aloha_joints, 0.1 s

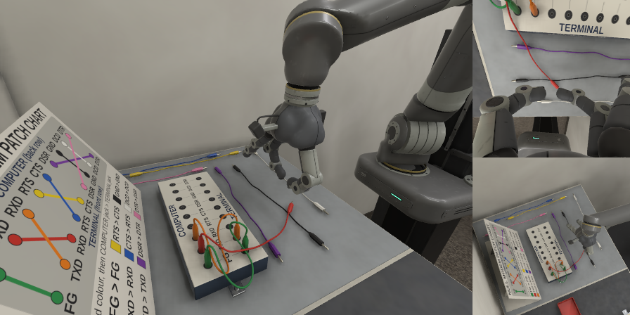R joints -68 21 -67 103 -6 82 54, 534 99 933, 1 -6 -100, 16 -98 6, 17, tips 0 -21 158, 30 125 157, 0 19 160, -30 125 157. Torso joints 570. Base. Camera 766 480 1213, -26 -85 -46, -96 29 1
[-1.194, 0.365, -1.163, 1.797, -0.112, 1.427, 0.948, 0.11, 0.000, -0.021, 0.158, 0.030, 0.125, 0.157, 0.000, 0.019, 0.160, -0.030, 0.125, 0.157, 0.570, 0.000, 0.000, 0.000]

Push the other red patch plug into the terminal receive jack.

[-1.204, 0.286, -1.134, 1.868, -0.163, 1.355, 0.800, 0.11, 0.000, -0.022, 0.158, 0.030, 0.125, 0.157, 0.000, 0.019, 0.160, -0.030, 0.124, 0.156, 0.570, 0.000, 0.000, 0.000]
